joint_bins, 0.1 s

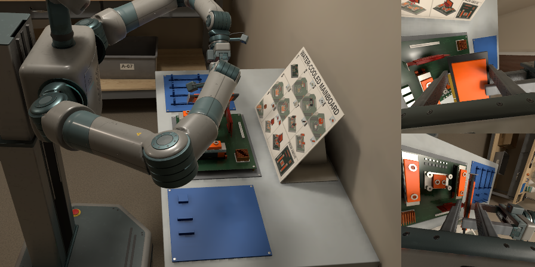R joints 107 42 -93 116 -56 50 -119, 506 -5 1064, -7 71 -70, -8 70 71, 34. L joints 102 46 -92 118 112 -48 74, 539 32 1034, 7 -70 -71, 8 -70 71, 99. Torso joints 617. Base. Camera 444 -1229 1863, 2 79 -61, 100 0 4

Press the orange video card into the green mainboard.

129 128 126 129 128 126 128 68 128 128 128 128 128 128 128 171 128 128 128 128
